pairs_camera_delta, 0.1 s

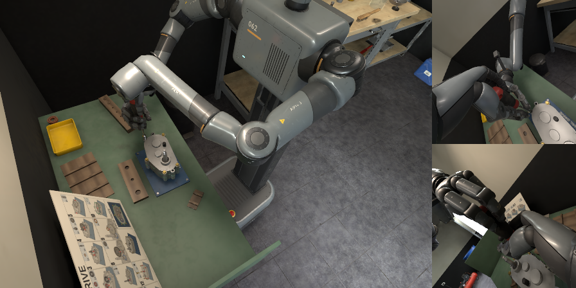R -250 -86 912, 76 57 -30, -64 59 -49, 4, tips 17 36 123, 24 56 124, 6 57 124, -14 58 121. L -266 -130 874, -9 57 81, 40 77 -50, 40, tips 18 -18 123, 26 -73 124, 6 -77 124, -13 -40 63. Base. Camera 1807, 10 -57 -82

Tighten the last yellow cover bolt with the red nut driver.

R: position x=+1 y=+0 z=-1 rotation rx=+0.0 ry=+0.0 rz=+0.1 grip=-1 thumb thumb_x=+0 thumb_y=+1 thumb_z=+0 index index_x=+0 index_y=+1 index_z=+1 middle middle_x=+0 middle_y=+0 middle_z=+0 ring ring_x=+0 ring_y=+0 ring_z=+0 | L: position x=+1 y=-2 z=+1 rotation rx=+3.0 ry=-14.4 rz=-20.2 grip=+2 thumb thumb_x=+0 thumb_y=+1 thumb_z=+0 index index_x=+0 index_y=-1 index_z=+0 middle middle_x=+0 middle_y=+0 middle_z=+0 ring ring_x=+0 ring_y=+0 ring_z=+4 | base forward=+0 left=+0 turn_left=+0.0
